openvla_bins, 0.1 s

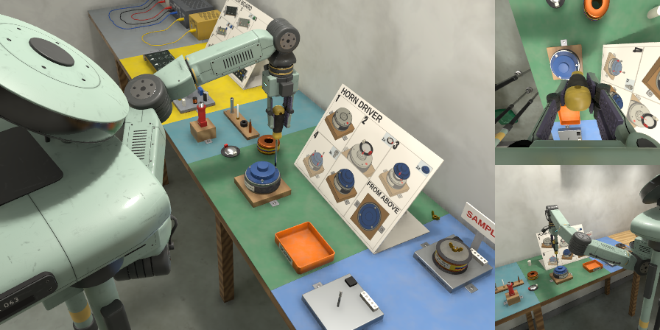R 86 -125 1270, 0 78 62, 93 -23 29, 31. Base. Camera 924, 0 -79 -62

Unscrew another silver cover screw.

128 128 128 128 165 157 0 128 128 128
